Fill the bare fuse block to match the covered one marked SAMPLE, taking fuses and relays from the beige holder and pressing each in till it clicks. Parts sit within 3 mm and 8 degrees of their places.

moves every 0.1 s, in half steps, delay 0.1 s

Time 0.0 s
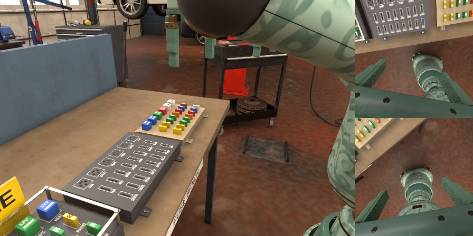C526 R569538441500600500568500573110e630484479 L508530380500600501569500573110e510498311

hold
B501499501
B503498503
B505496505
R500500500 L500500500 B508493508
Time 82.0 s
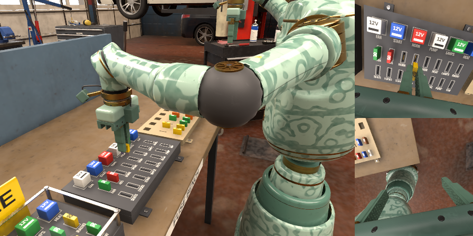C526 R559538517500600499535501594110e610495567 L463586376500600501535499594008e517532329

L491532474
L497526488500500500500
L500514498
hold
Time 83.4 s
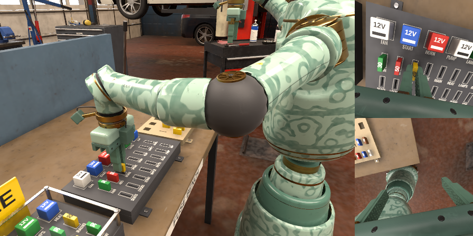C526 R559538517500600499535501594110e610495567 L461596372500600501535499594008e519536328

L502520500
L500510500
L502502500
L502498500
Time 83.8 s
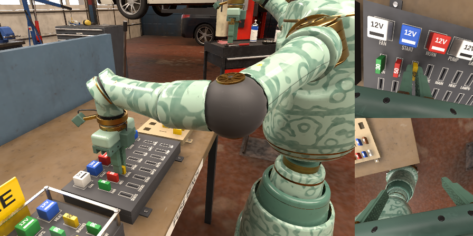C526 R559538517500600499535501594110e610495567 L461598372500600501535499594008e519536328

L502494500
hold
hold
L500496500500500500510
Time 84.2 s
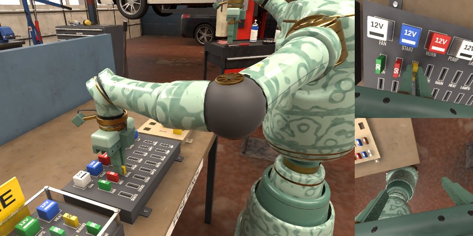C526 R559538517501600499535501594110e610495567 L461598372500600501535499594008e519536328

L500498500500500500512
L502500500
L502500500
L502484500
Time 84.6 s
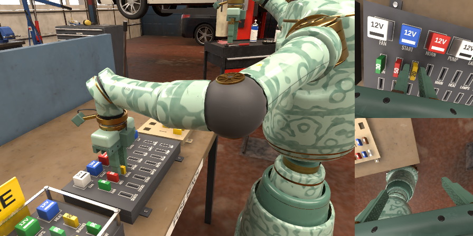C526 R559538517500600499535501594110e610495567 L461598372500600501535499593020e519536328

L502468500
L502456506
L505452516
L514460541
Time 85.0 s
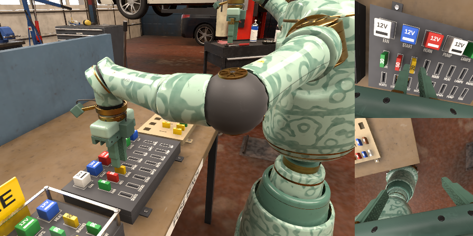C526 R559538517500600499535501594110e610495567 L462590373500600501535499594020e519534328

L525474565
L532488583
L536496594
L538500598
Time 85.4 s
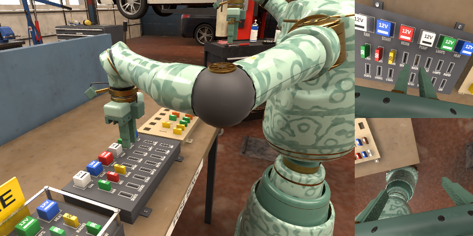C526 R559538517501600499535501594110e610495567 L466586385500600501536500593020e516533331

L538498598
L538498598
L538500600
L536498600
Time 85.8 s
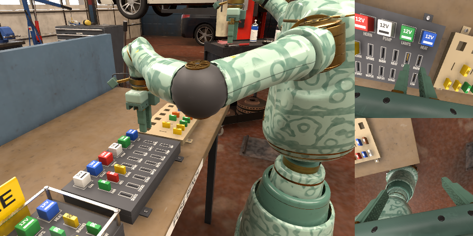C526 R559538517501600499535500594110e610495567 L474586406500600500535500594020e508534341

L538498598
L538498598
L538500598
L538500598
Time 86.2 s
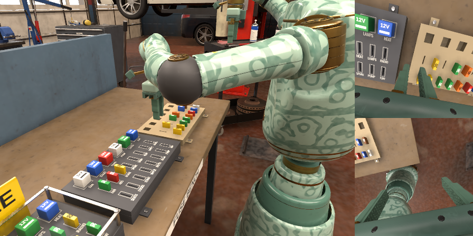C526 R559538517501600499535500594110e610495567 L483586430500600500535500594020e501534357

L538500598
L538498598
L536498598
L538500598
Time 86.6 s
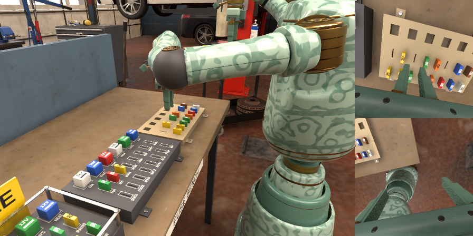C526 R559538517501600499535500594110e610495567 L492586451500600500535500594020e497534376

L538502596e508506594
L534508592e514512591
L530516583e517512581
L525528563e517520561
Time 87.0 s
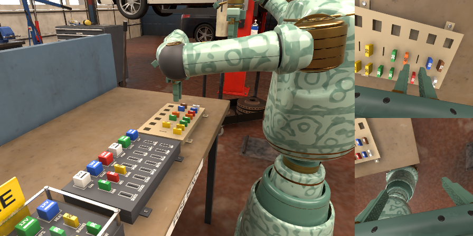C526 R559538517501600499535500594110e610495567 L499587471501600500535500594020e499534396

L516536541
L509534518
L502528504
L500516500
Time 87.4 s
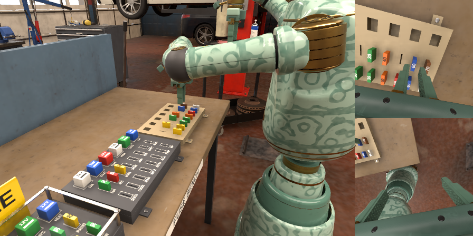C526 R559538517500600499535501594110e610495567 L502594479501600500535500594020e502538406

hold
hold
hold
L500506498500500502500
L500516498
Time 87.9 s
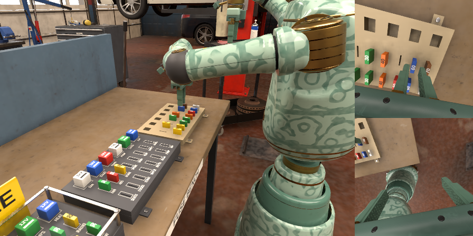C526 R559538517500600499535501594110e610495567 L502596479500600501535499594020e502540406

L500522498
L500522498
L500518500
L502514500
